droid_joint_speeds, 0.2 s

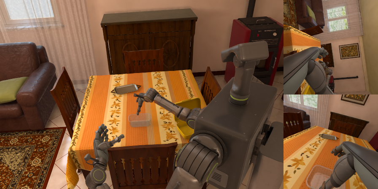R joints 34 9 78 -16 -71 67, 821 -311 157, 34 16 -93, 61 -79 9, 114, tips 18 -14 146, 25 124 148, 5 125 149, -15 126 144, -34 124 122. L joints 9 28 114 105 -47 59, 559 186 429, -9 -92 39, -94 21 27, 114, tips 16 32 135, 25 -144 135, 5 -144 136, -15 -145 132, -33 -139 110. Torso joints 920. Camera -134 777 1214, 54 -64 -55, -79 -61 -5

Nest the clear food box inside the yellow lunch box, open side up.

[-0.05, -0.03, -0.09, -0.04, 0.13, 0.04, 0.00, 0.000, 0.000, 0.000, 0.000, 0.000, 0.000, 0.000, 0.000, 0.000, 0.000, 0.000, 0.000, 0.000, 0.000, 0.000, 0.00, 0.00, 0.00, 0.00, 0.00, 0.00, 0.00, 0.000, 0.000, 0.000, 0.000, 0.000, 0.000, 0.000, 0.000, 0.000, 0.000, 0.000, 0.000, 0.000, 0.000, 0.000, 0.000]
